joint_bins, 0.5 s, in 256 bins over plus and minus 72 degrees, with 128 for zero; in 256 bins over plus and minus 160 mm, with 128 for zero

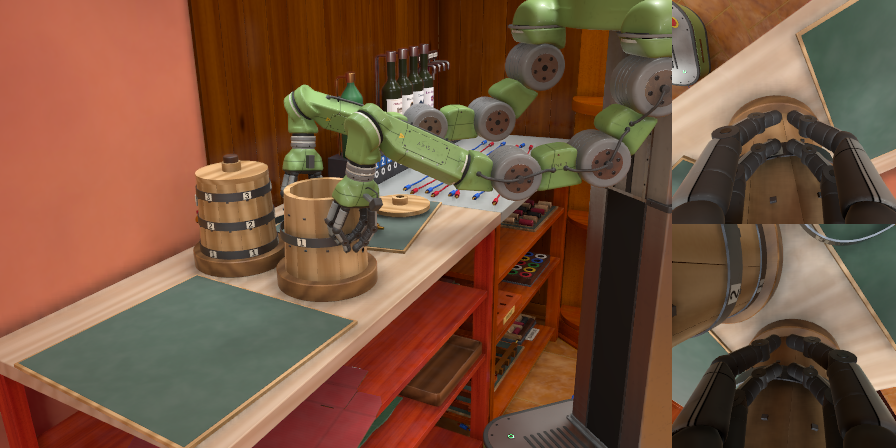R joints 7 43 35 33 60 -132 -144, 695 -220 138, 12 19 -98, -98 -15 -15, 4, tips 18 -10 147, 18 10 146, -18 11 147, -18 -10 147. L joints -14 33 39 46 56 -135 -105, 658 26 137, 16 -14 -98, 98 15 14, 5, tips 19 10 146, 18 -10 147, -18 -10 147, -18 11 147. Torso joints 711. Base. Camera 1033 1260 643, -26 -91 -34, -96 29 -5

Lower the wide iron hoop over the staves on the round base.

128 119 135 134 130 127 130 9 128 128 128 128 128 128 128 128 127 128 128 128 128 120 133 135 127 128 128 9 128 128 128 128 128 128 128 128 128 128 127 127 128 128 128 128
